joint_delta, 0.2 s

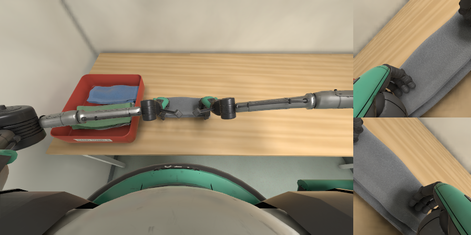R joints 85 52 -122 118 18 -52 91, 425 -142 826, 3 0 -100, 98 18 3, 54, tips 15 12 124, 21 81 125, 4 81 125, -13 82 122, -28 84 109. L joints 56 43 -90 114 14 -65 77, 424 61 824, 5 0 -100, -98 19 -5, 54, tips 15 -12 125, 21 -82 125, 4 -81 125, -13 -82 122, -28 -83 109. Torso joints 317. Base. Head 0 57. Camera 93 0 1355, 49 0 -87, 0 -100 0

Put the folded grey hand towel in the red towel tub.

R497499500497498501501499t500500500i500500500m500500500r500500500l501499500 L499500500498499501500499t500500500i500500500m500500500r500500500 B500500500
